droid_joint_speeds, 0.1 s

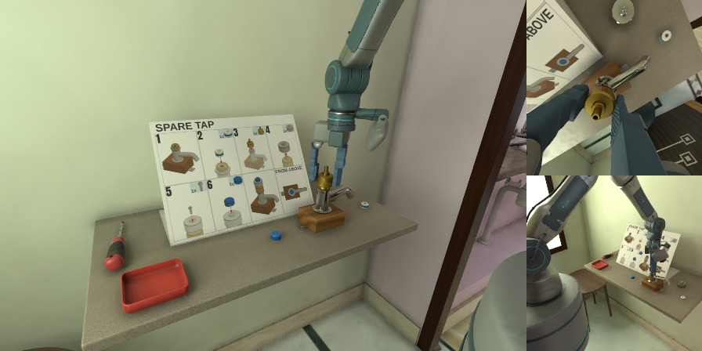R joints 15 42 102 1 36 -143, 567 -146 128, 0 1 -100, -80 -60 0, 41. Torso joints 262. Base. Camera 98 324 381, 82 -46 -36, -48 -88 2

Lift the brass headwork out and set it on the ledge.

[0.00, -0.05, 0.00, 0.00, 0.05, 0.00, 0.65, 0.000, 0.000, 0.000, 0.00]
